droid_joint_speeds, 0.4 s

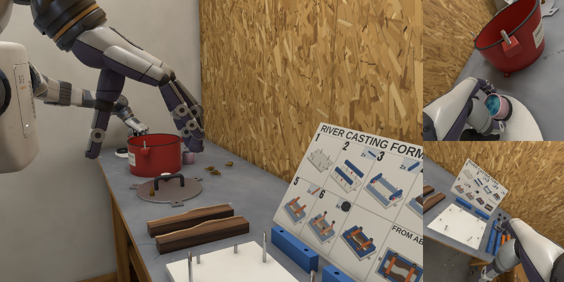R joints -37 71 81 123 89 -98 14, 344 -480 347, 0 0 -100, 100 0 0, 96, tips 15 -12 123, 21 106 124, 4 106 125, -13 107 122, -28 104 102. L joints 30 75 -39 42 125 -70 -89, 435 689 43, 1 2 -100, -79 62 0, 64, tips 15 -7 124, 24 -86 125, 7 -86 126, -10 -40 63, -22 -39 57. Torso joints 695. Camera 304 -891 450, 28 93 -24, 95 -30 -2

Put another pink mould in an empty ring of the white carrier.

[0.00, 0.00, 0.00, 0.00, 0.00, 0.00, 0.00, 0.00, 0.000, 0.000, 0.000, 0.000, 0.000, 0.000, 0.000, 0.000, 0.000, 0.000, 0.000, 0.000, 0.000, 0.000, 0.000, -0.01, 0.03, 0.01, 0.04, 0.01, 0.00, 0.03, 0.33, 0.000, 0.000, 0.000, 0.000, 0.000, 0.000, 0.000, 0.000, 0.000, 0.000, 0.000, 0.005, 0.002, 0.001, 0.002, 0.000]
